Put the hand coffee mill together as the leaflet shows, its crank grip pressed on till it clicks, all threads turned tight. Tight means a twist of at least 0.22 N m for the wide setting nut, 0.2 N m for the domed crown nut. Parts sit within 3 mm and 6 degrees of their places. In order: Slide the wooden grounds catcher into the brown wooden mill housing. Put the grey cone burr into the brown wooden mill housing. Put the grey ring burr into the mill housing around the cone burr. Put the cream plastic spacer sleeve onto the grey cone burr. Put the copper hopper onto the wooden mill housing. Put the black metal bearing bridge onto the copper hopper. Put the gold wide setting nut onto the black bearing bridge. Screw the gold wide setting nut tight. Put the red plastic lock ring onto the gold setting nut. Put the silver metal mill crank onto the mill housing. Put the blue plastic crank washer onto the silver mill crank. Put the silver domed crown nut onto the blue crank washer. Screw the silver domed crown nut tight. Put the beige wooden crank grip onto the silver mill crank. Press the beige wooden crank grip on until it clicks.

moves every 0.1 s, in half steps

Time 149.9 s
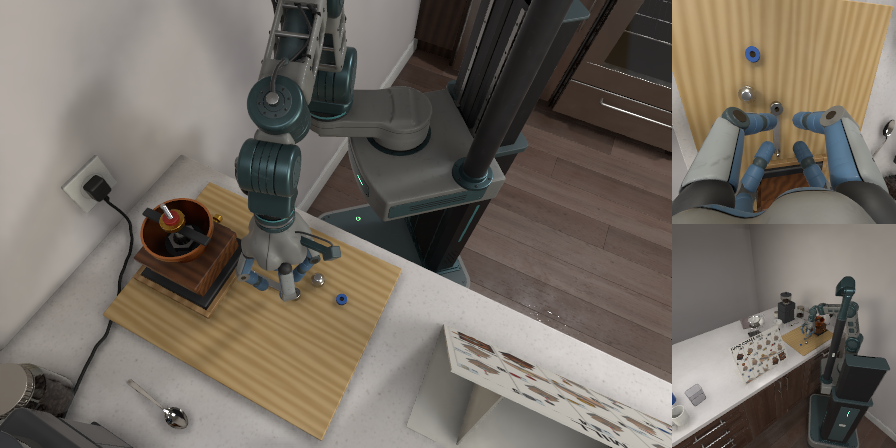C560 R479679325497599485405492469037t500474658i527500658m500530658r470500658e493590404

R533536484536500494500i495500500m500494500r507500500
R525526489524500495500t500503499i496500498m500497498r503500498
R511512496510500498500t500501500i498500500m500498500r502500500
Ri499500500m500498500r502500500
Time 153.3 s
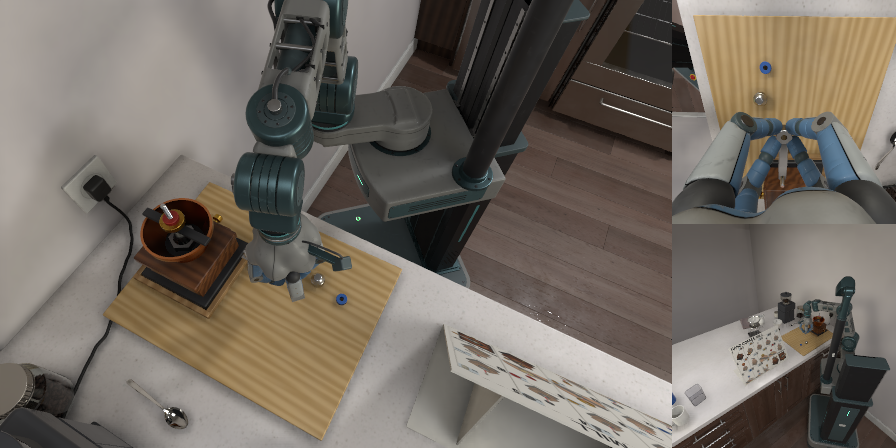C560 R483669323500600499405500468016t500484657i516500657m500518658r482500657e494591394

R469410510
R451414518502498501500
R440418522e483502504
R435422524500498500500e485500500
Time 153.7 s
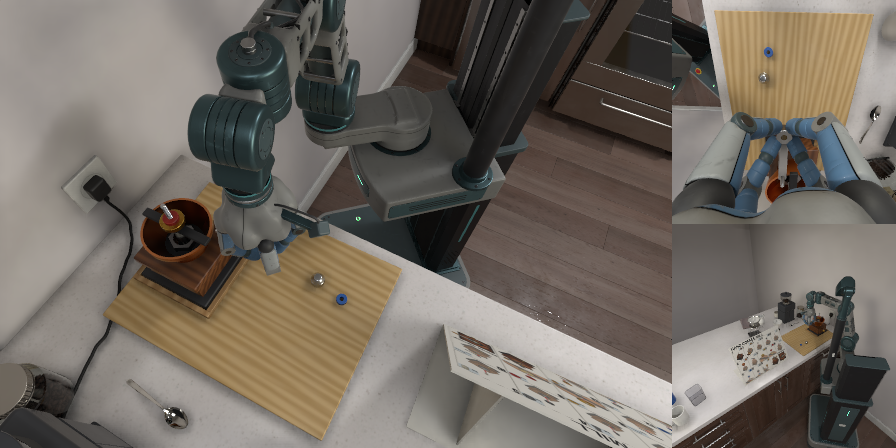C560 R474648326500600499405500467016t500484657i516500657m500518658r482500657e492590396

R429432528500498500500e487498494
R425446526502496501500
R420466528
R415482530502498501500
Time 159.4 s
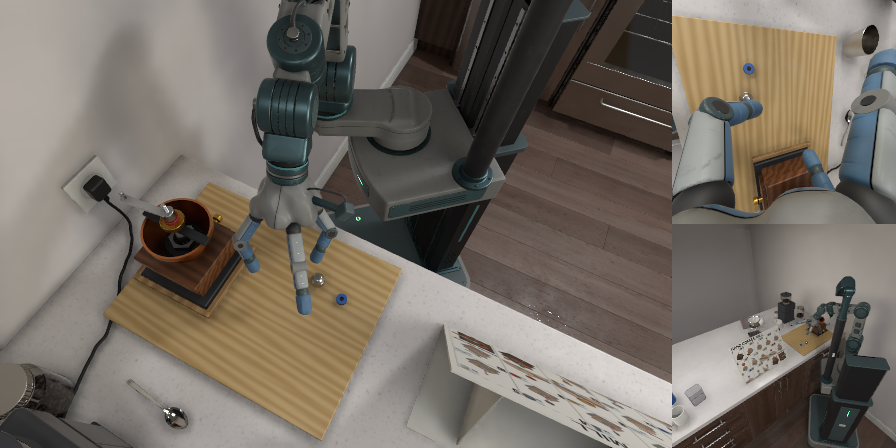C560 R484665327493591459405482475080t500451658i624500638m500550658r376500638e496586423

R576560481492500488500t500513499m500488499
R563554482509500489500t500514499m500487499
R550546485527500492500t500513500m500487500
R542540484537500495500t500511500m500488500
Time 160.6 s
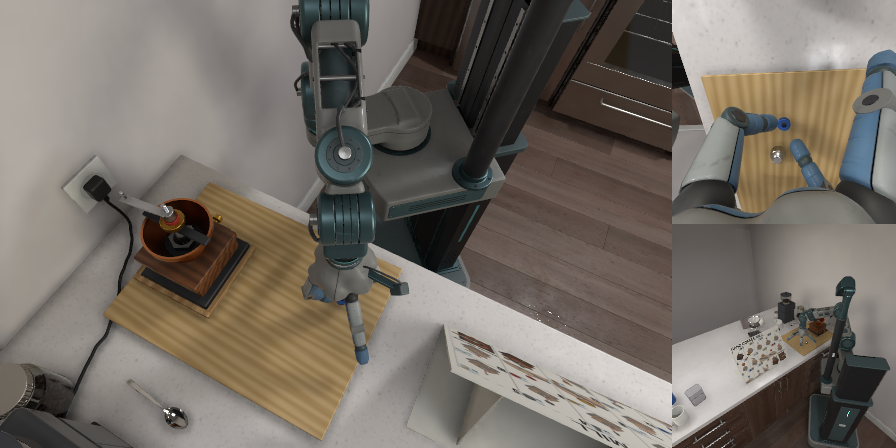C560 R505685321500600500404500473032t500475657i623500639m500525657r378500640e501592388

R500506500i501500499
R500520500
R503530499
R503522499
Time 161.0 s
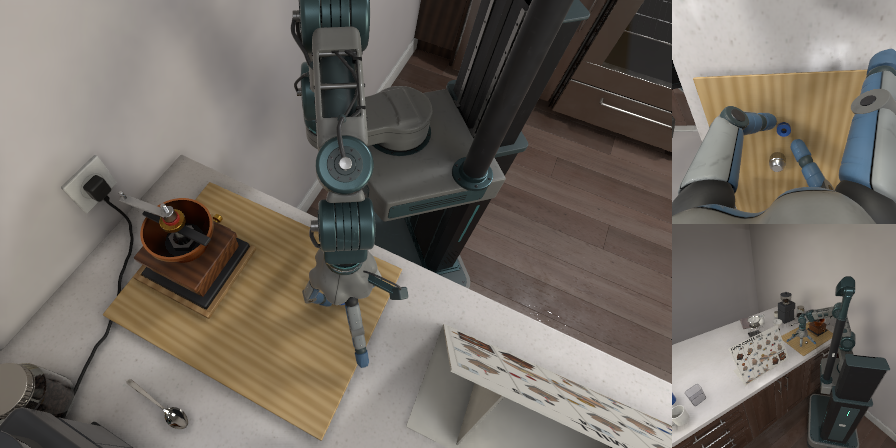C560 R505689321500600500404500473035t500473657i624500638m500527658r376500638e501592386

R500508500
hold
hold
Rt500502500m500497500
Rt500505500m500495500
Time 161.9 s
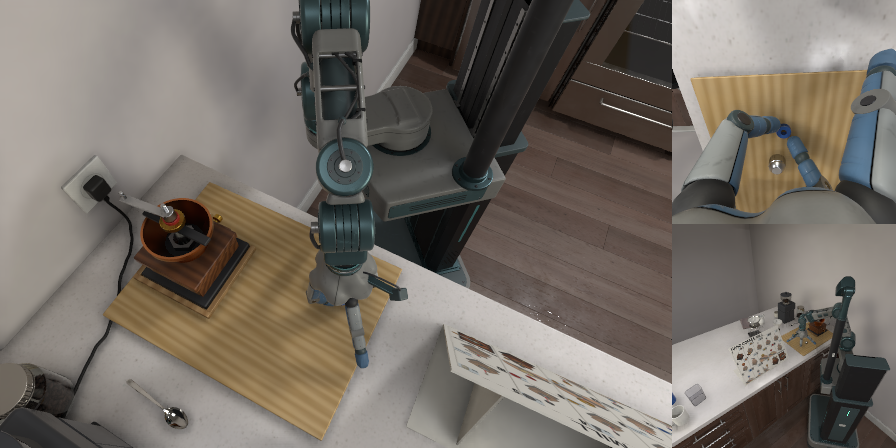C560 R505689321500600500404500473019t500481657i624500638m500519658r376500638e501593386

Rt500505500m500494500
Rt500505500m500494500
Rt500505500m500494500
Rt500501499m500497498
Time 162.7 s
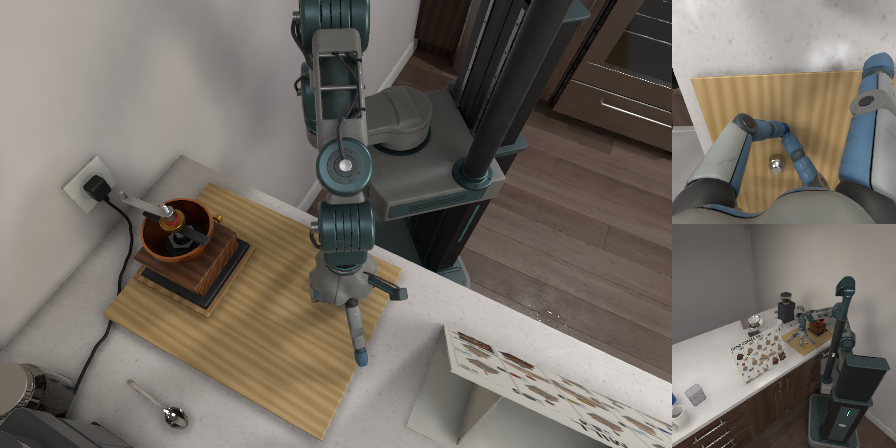C560 R505689321500600500404500473003t500488656i619500642m500509655r382500643e501593386

Ri493500505m500493497r507500505
Rt500505498i493500505m500492496r507500505
Ri493500505m500491495r507500505
Ri493500505r507500505
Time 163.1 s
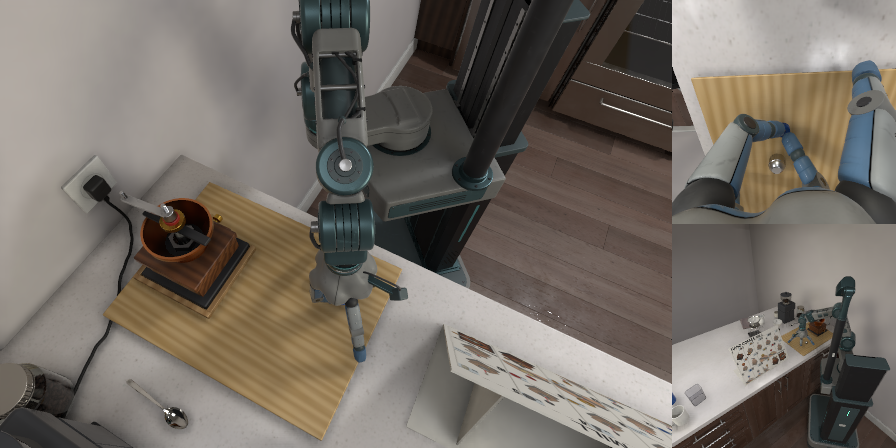C560 R505689321500600500404500473002t500488656i611500648m500509656r390500649e501593386

Ri493500505r507500504
Ri493500504r507500504
Ri494500503r507500504
Rr507500503
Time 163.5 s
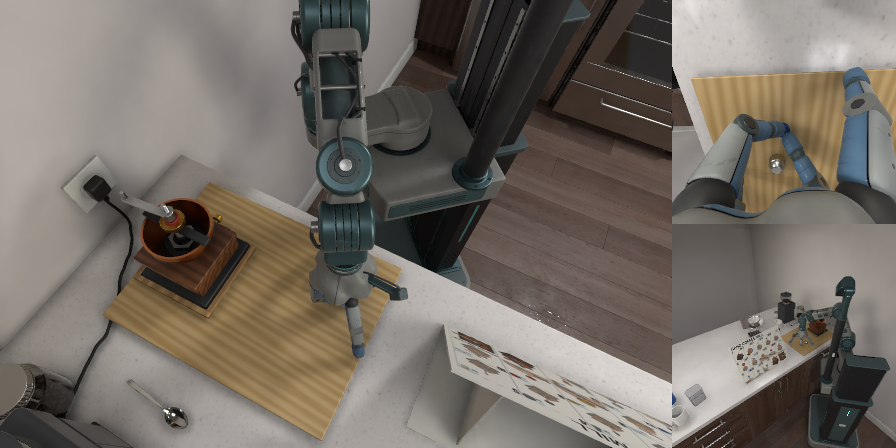C560 R505689321500600500404500473002t500488656i603500653m500509656r398500654e501593386

R499490502i495500502
R495456502i495500502r503500501
R483424504
R458418512
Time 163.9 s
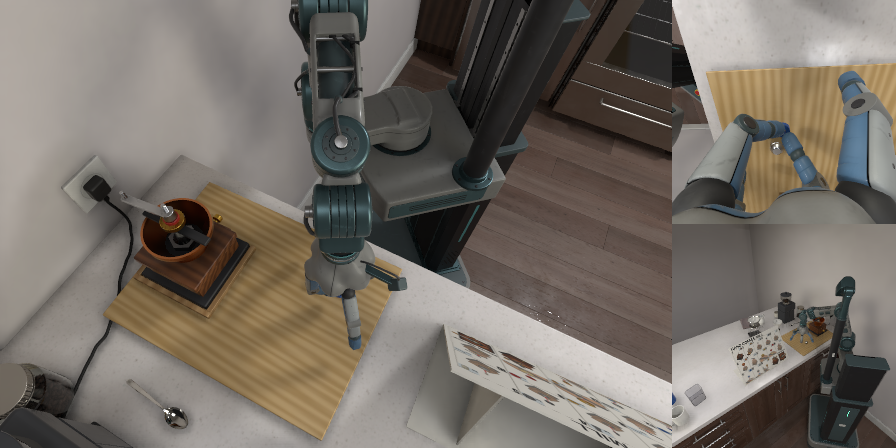C560 R503678322500600499404500473002t500488656i598500655m500509656r402500655e500591390

R436426518
R421432520500498500500
R419436521
R418440523502498501500
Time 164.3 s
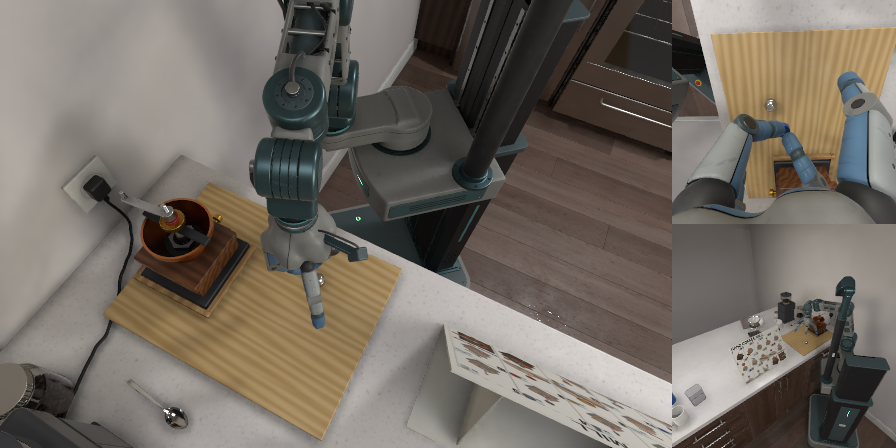C560 R486664326500600499404500472002t500488656i598500655m500509656r402500655e496589397

R416442522
R416440522
R416440522500498500500
R418440523
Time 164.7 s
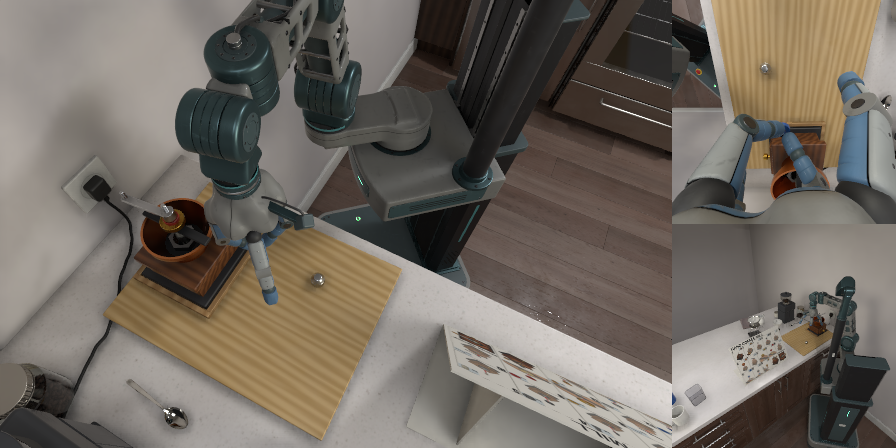C560 R469651331500600499405500470002t500488656i598500655m500509656r402500655e492589400

R416442522
R417442520502498501500e487502479
R417442520e489502471
R418446518
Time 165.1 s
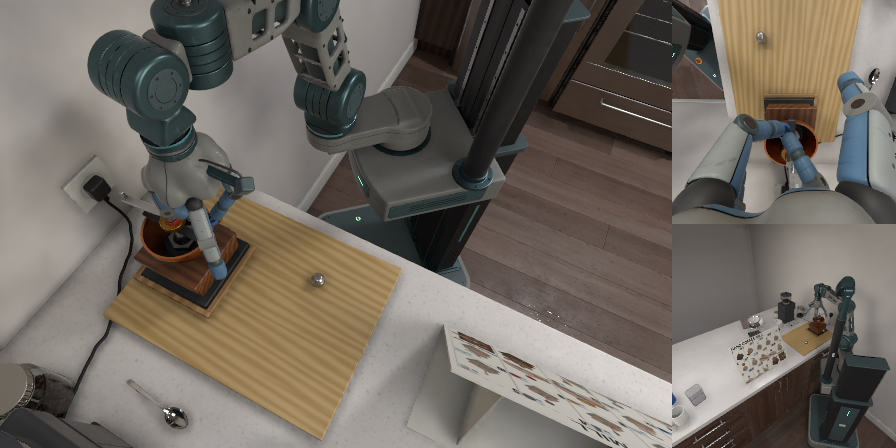C560 R451639335501600500405500469002t500488656i598500655m500509656r402500655e489589397

R412462522
R411484524
R427500518502498501500
R458506510
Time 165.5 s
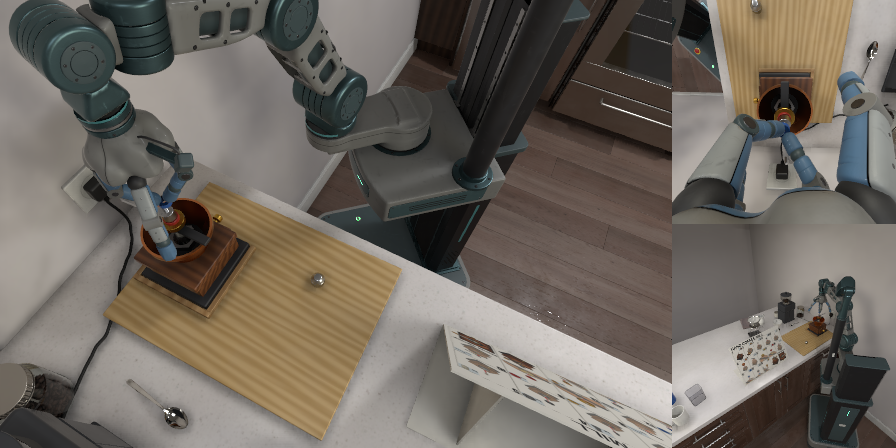C560 R435636340501600500405501469002t500488656i598500655m500509656r402500655e480593392

R486504502499500502500
hold
hold
R500500500
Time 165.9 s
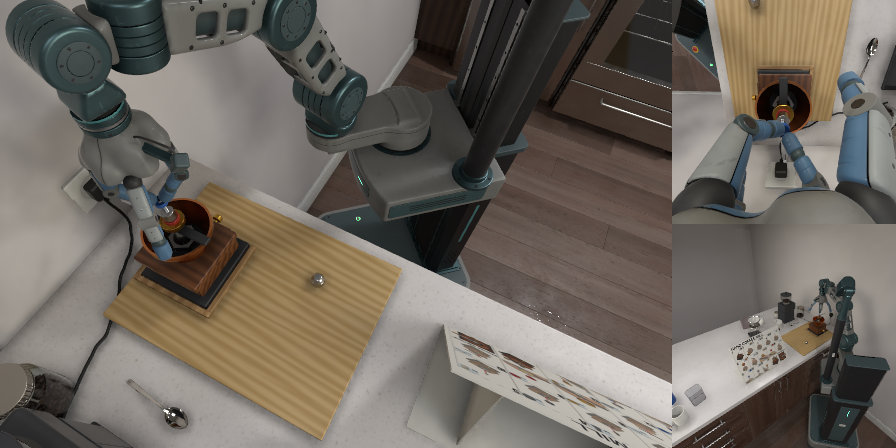C560 R434636340500600500405500469002t500488656i598500655m500509656r402500655e479593392

R500500500
R501502498
R501506498
R501510498
R500510500
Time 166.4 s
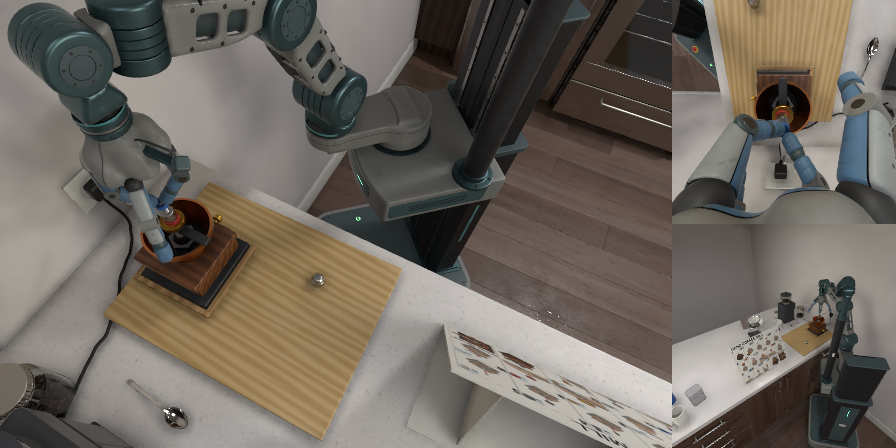C560 R434637340500600500405500469002t500488656i598500655m500509656r402500655e479593392

R500512500
R500512500
R500510500
R500508500
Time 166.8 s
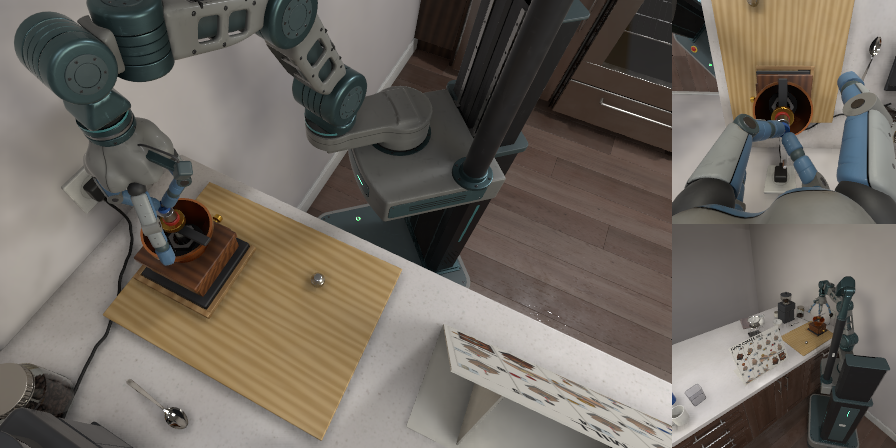C560 R434639340500600500405500469002t500488656i598500655m500509656r402500655e480593393

hold
hold
hold
Rt500498501i499500501m500499499r501500501
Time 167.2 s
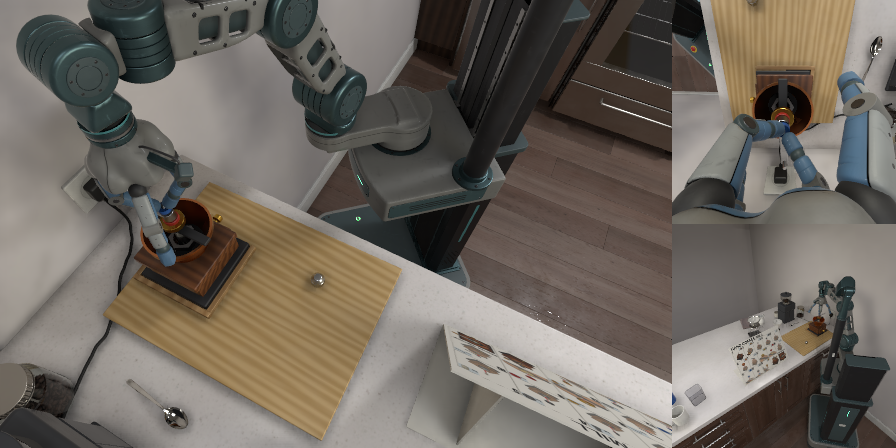C560 R434640340500600500405500469002t500488656i598500655m500509656r402500655e480593393

Rt500478506i498500501m500522507r502500501
Rt500449509i497500502m500551509r503500502
Rt500432502i497500501m500574503r503500501
Rt500446496m500564496r503500501
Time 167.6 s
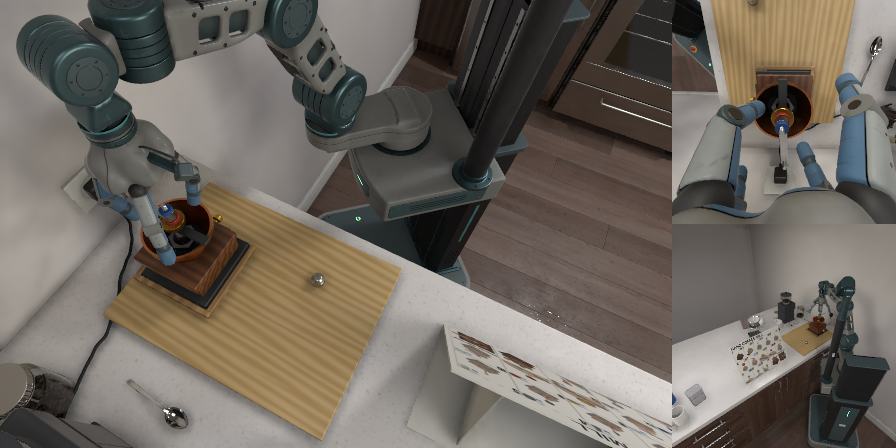C560 R434640340500600500405500469094t500440665i595500657m500553665r405500657e480593393

Rt500469493m500541492
Rt500486495
hold
Rt500499499i497500500m500500499r503500500
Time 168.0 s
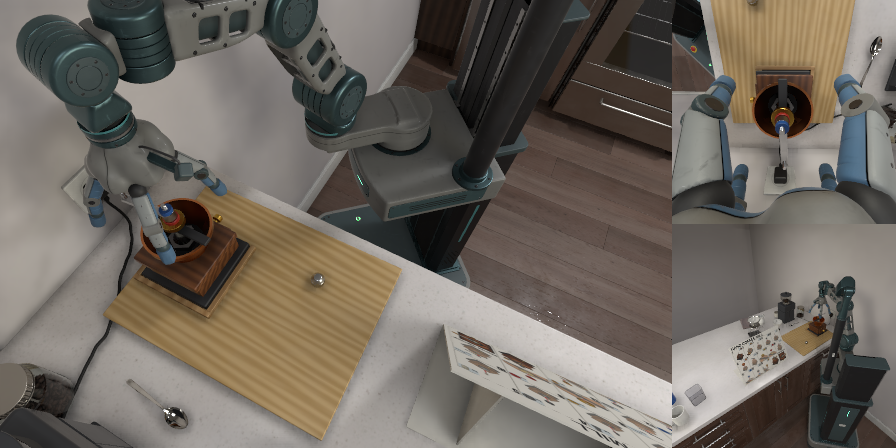C560 R434640340500600500405500469160t500407658i594500657m500592658r407500657e480593393

R522488499497500503500t500512500i487500500m500488500r512500500
R553474495490500507500i487500500r512500500
R578486491484500511500t500511500i488500500m500489500r511500500e555474564
R588518488479500513500t500511500i488500500m500489500r511500500
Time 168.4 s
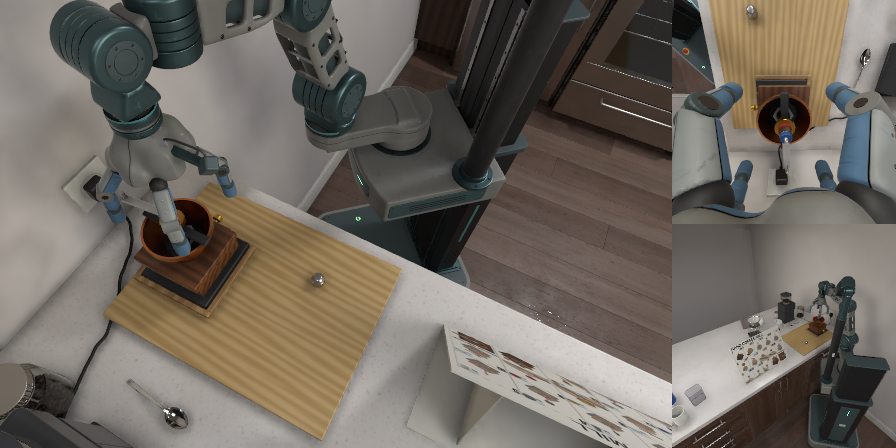C560 R444637338495600493405494469142t500420658i580500657m500581658r419500658e487589400

R585548491475500511500t500511500i488500500m500489500r511500500
R585564489474498508500t500511500i488500500m500489500r511500500
R580572492472498503500t500510500i488500500m500490500r511500500
R577574490473498501500t500511500i488500500m500489500r511500500
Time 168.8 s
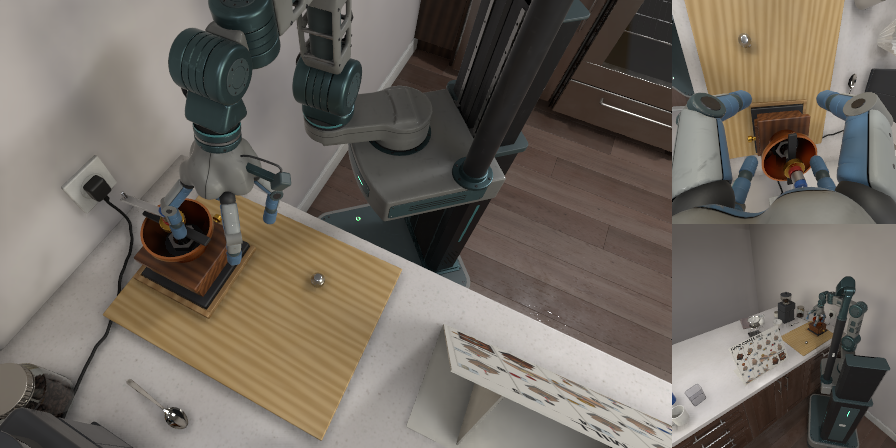C560 R461650336488596476406481471116t500434658i567500657m500568658r432500658e496586418

R577574490472498499500t500511500i488500500m500489500r511500500
R578574493473498497500t500511500i488500500m500489500r511500500
R570568494483498495500t500511500i488500500m500489500r511500500
R560558492497498492500t500512500i488500500m500488500r512500500
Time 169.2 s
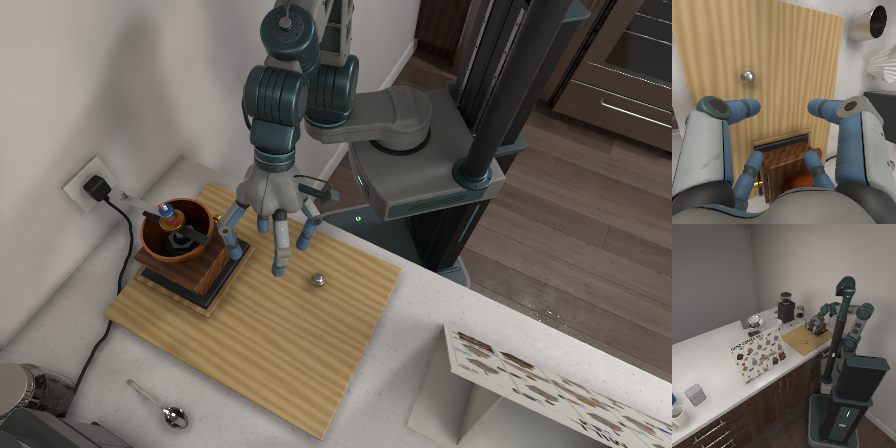C560 R476665334489591460406477474089t500448658i552500658m500555658r445500658e499586427

R551550489513498490500t500512500i488500500m500488500r512500500
R542542490526498490500t500513500i488500500m500487500r513500500
R537538490535500489500t500513500i488500500m500487500r513500500
R538538488537500490500t500507500i488500500m500486500r513500500
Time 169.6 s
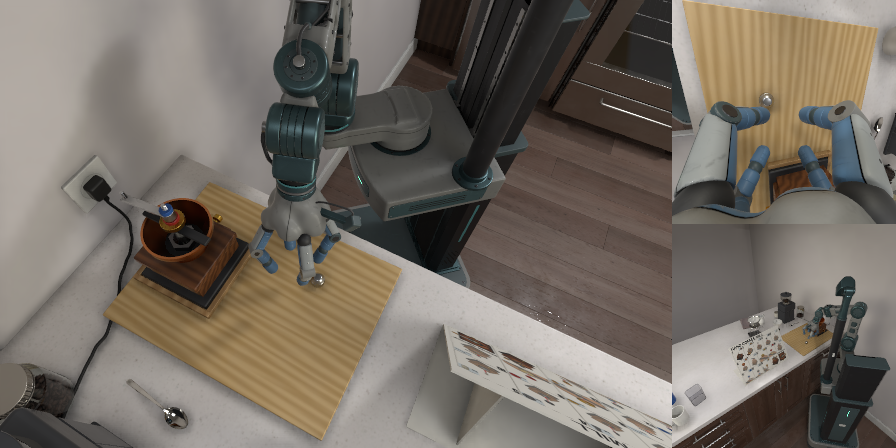C560 R486674332496597475405488470058t500464658i538500658m500540658r460500658e498586415

R540540489536500494500t500507500i495500500m500493500r506500500
R539538491535500496500t500504499i495500499m500493499r506500499
R527528494526500496500t500505498i496500498m500495498r505500498
Rt500501500i499500500m500497500r502500500
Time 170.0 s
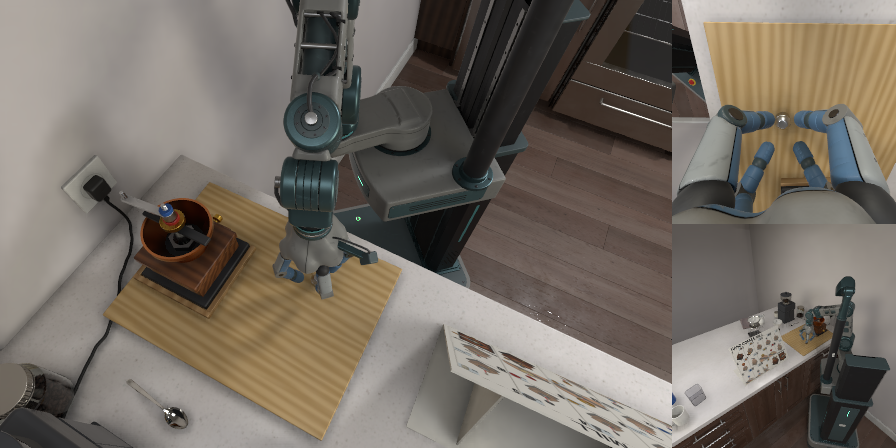C560 R493682330499600497405499469043t500470658i531500657m500532658r467500658e499588397

Rt500502499i498500499m500497499r503500499
Rt500504499i494500498m500493498r506500498
Rt500499500i499500500m500501500r501500500
R501504498i501500501m500502501
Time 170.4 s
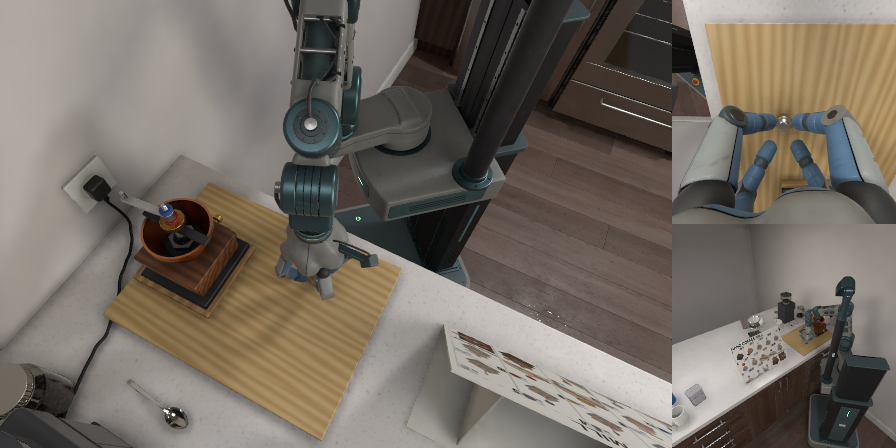C560 R493682330500600500405500469034t500473656i527500656m500526656r473500656e498588397

R502518501t500497501
R502530501
R500536500
R500530500500500500500
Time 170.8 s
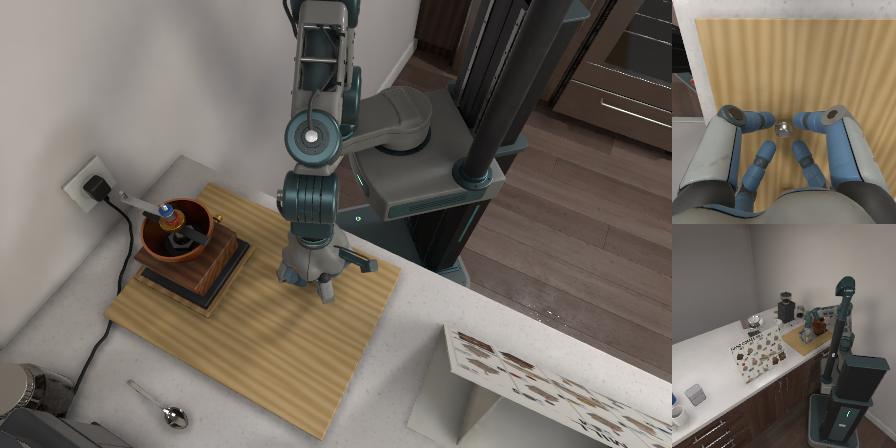C560 R494688330500600500405500469040t500470657i529500657m500529657r471500657e498588394

R500518500
hold
hold
Rt500502500i499500500m500498500r501500500
Rt500505500i496500500m500495500r504500500
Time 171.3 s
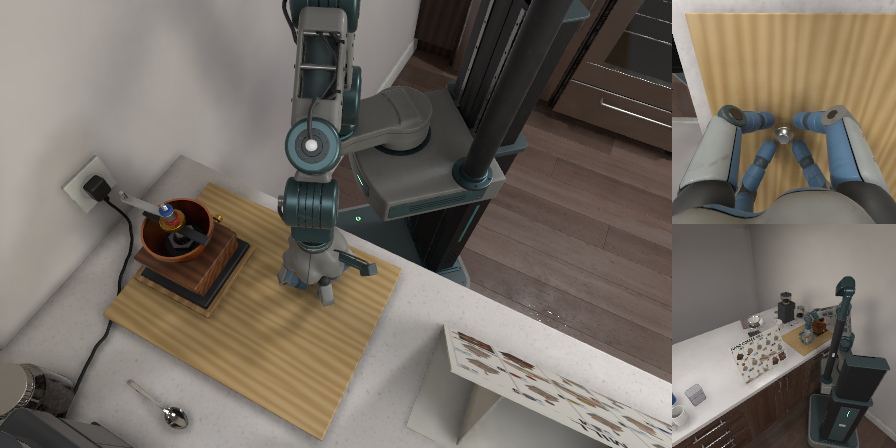C560 R494690330500600500405500469040t500471657i529500657m500529658r471500657e498589393

hold
Rt500505500i496500500m500495500r504500500
Rt500505500i496500500m500495500r504500500
Rt500505500i496500500m500495500r504500500
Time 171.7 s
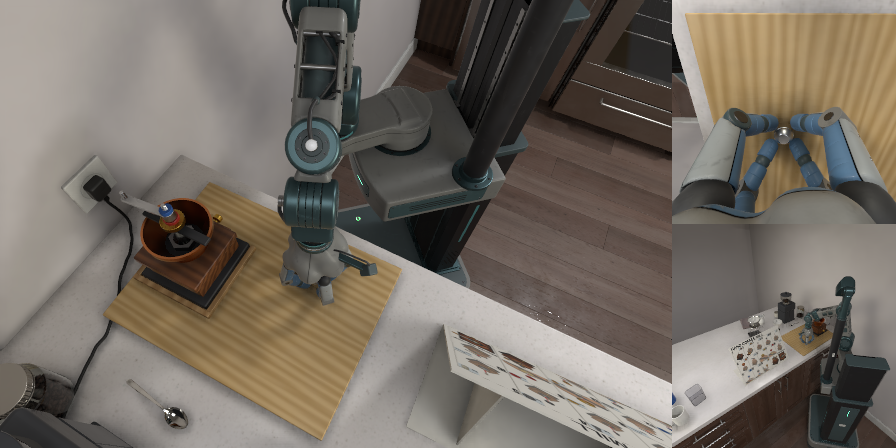C560 R494690330500600500405500469027t500477657i525500657m500523658r475500657e498589393

Rt500505500i496500500m500495500r504500500
Rt500499500i496500501m500499500r504500501
Rt500499500i496500501r504500501
Rt500502499i499500500m500497499r501500500
Rt500509497i490500495m500487495r510500495
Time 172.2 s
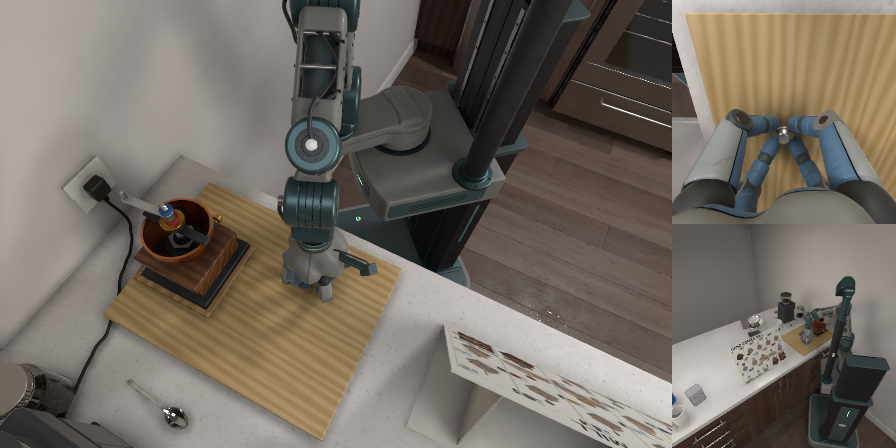C560 R494690330500600500405500469023t500479658i521500658m500521658r479500658e498589393

Rt500515493i481500489m500479489r519500489
Rt500517491i477500486m500474485r524500486
Rm500475486r523500487
hold
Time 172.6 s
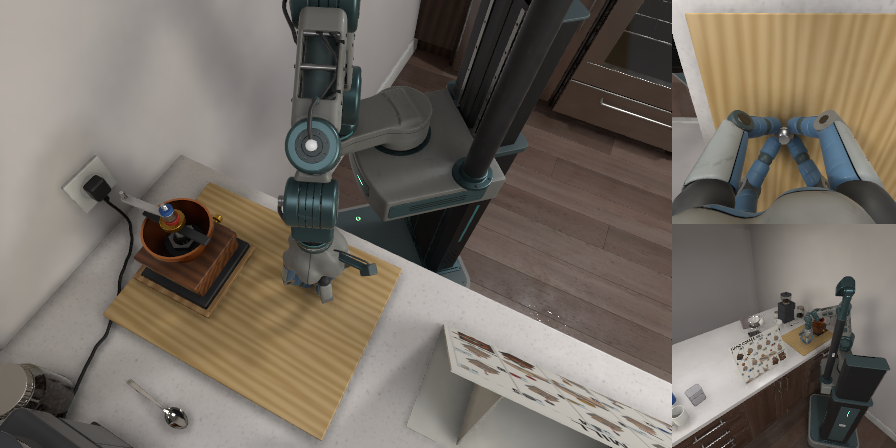C560 R494690330500600500405500469020t500481657i519500657m500520658r480500657e498589393

Rt500515492i479500488
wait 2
R495460502
R488422503500492500500
R473414506500460500500
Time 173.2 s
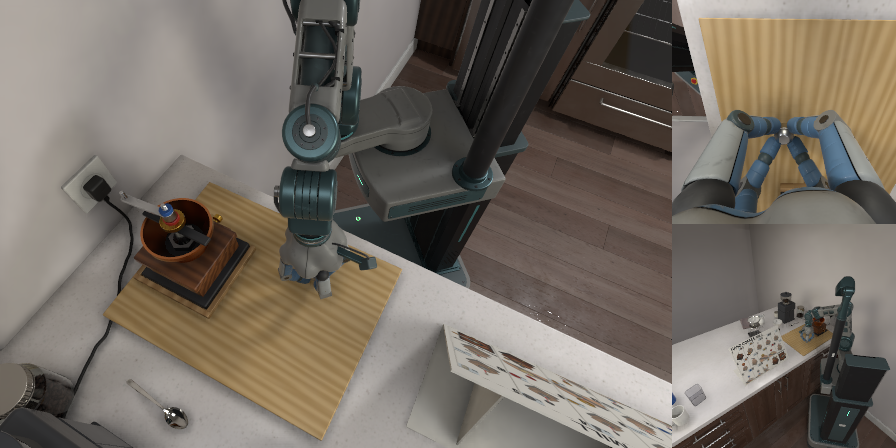C560 R493682331500600499406500467020t500481657i519500657m500520658r480500657e498588397

R460430506502424501500
R448442508502406501500
R443446510502400501500
R439446510500400500500
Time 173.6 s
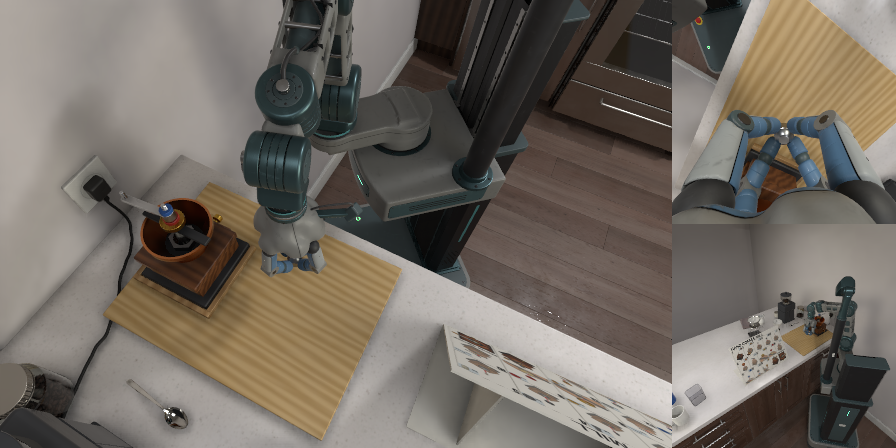C560 R483669332500600500443500418020t500481657i519500657m500520658r480500657e496587402

R439446510500400500500
R441446511502400501500
R441448511502400501500
R441448509500400500500m500474485r522501487
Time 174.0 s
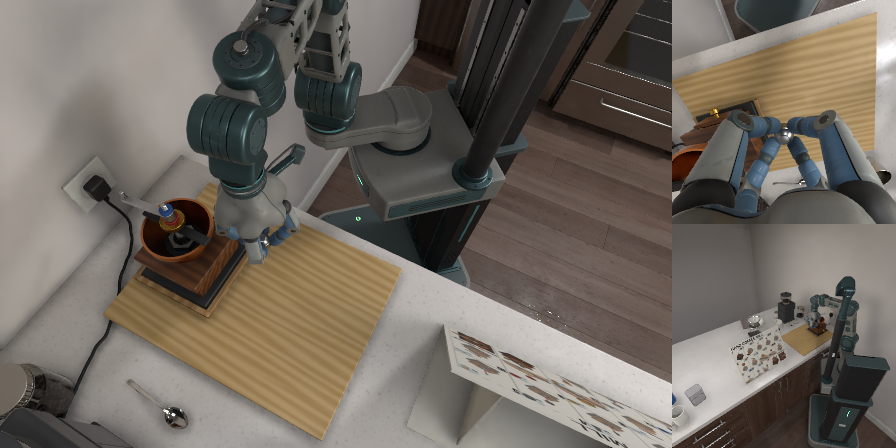C560 R472658334500600500504500400020t500481657i519500657m500520658r480500657e493588403

R440448508499400502500
R441446509499400502500
R441446509502400501500
R440446508502400501500
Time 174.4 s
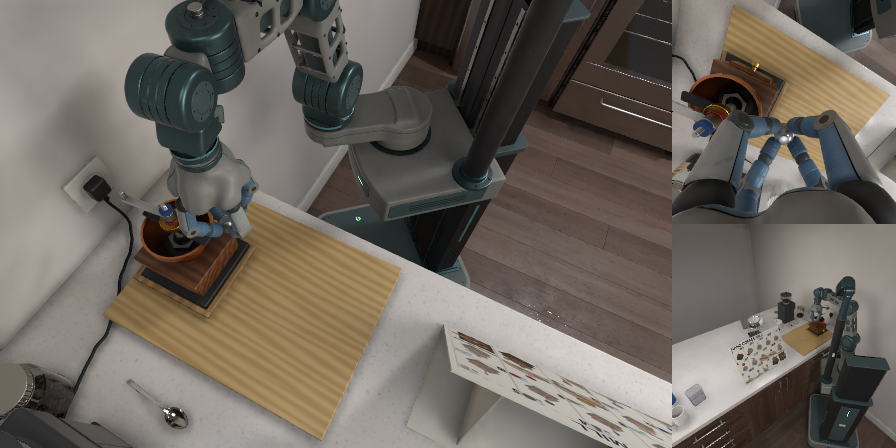C560 R457646337500600500576500435020t500481657i519500657m500520657r480500657e488589401

R440448508500400500500i480501489r522501488e477512479
R441454509500400500500
R433468512500400500500
R425488511499400502500
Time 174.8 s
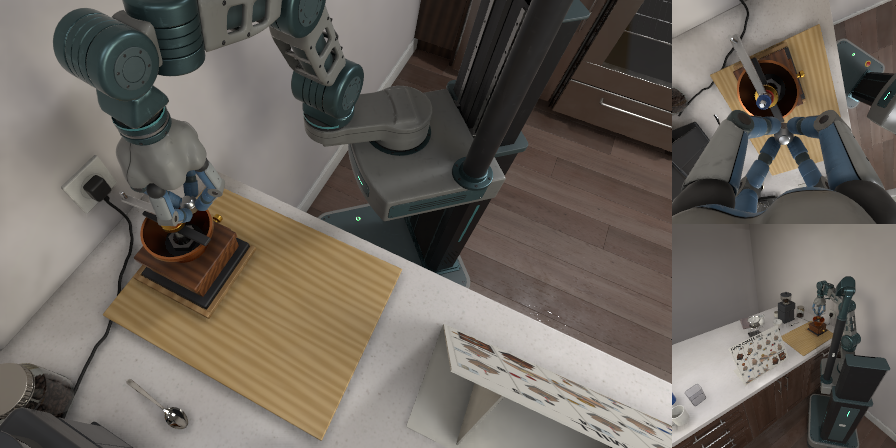C560 R446637339500600500600500493020t500481657i519500657m500520657r480500657e482592396

R430502511499406502500
R455506509499442502500
R483502504500478500500
hold
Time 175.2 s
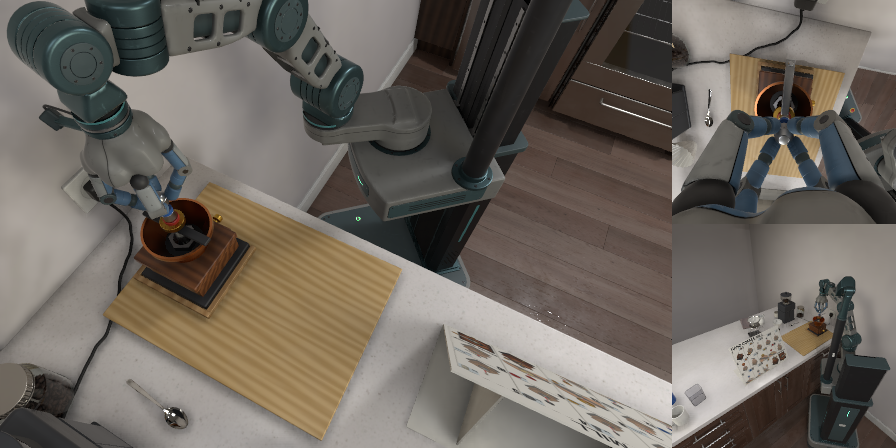C560 R434637341501600500589500546020t500481657i519500657m500520657r480500657e476595394

hold
hold
R500502500
R500504500
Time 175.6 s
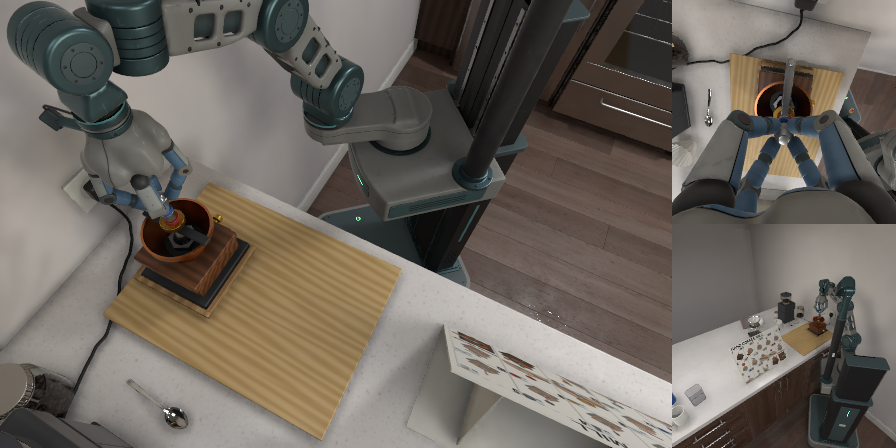C560 R434637340500600500589500546020t500481657i519500657m500520657r480500657e476595394

R500508500i480501489r522501488
R500510500i480501489m499474484r522501488
R500510500i480501489r522501488
R499510502i480501489m499474484r522501488
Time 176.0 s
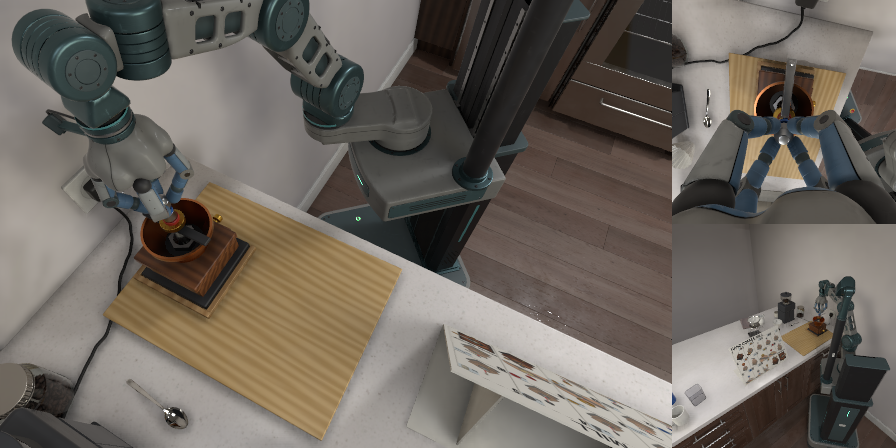C560 R434639340500600500589500546020t500481657i519500657m500519657r480500657e476595395

R499510502i480501489r522501488
R500510500i480501489r522501488
R501510498i481502489m499474484r522501488
R500500500i480502489r522502488
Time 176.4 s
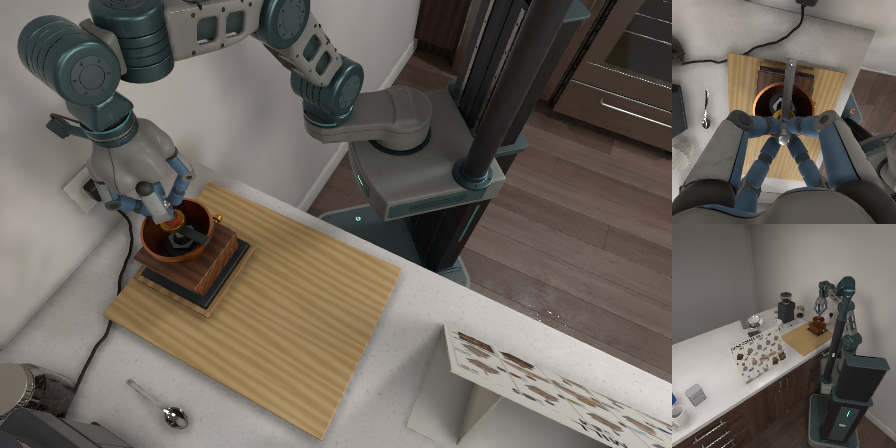C560 R434640340500600500589500546020t500481657i519500657m500519657r480500657e477595395

Rt500516492i480502490m499474485r521502488
Ri481502490m499474485r522502488
Ri480502489r521502488
Ri480502489r521502488
Ri480502489m499474484r521502488
Ri480502489m499474484r521502488
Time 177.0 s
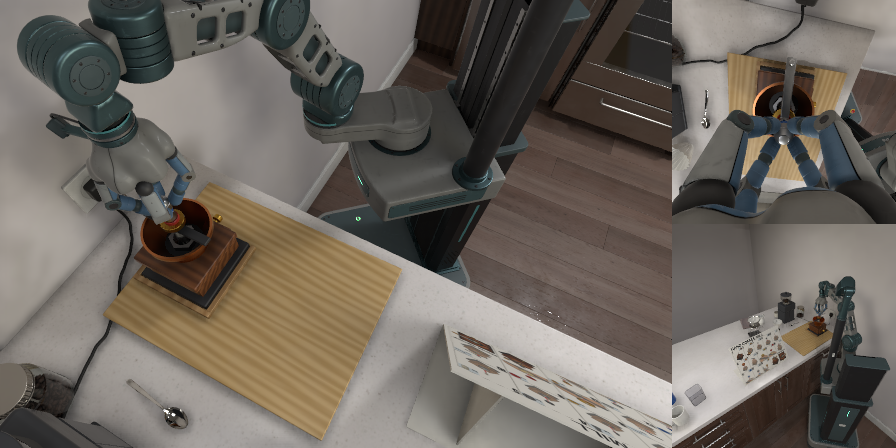C560 R434640340500600500589500546020t500481657i519500657m500519657r480500657e477595395

R500500500500514500500i480502489m499474484r521502488
R500500500500534500500i480502489m499474484r521502488
R500500500500562500500i480502489m499474484r521502488
R500500500500586500500i480502489m499474484r521502488
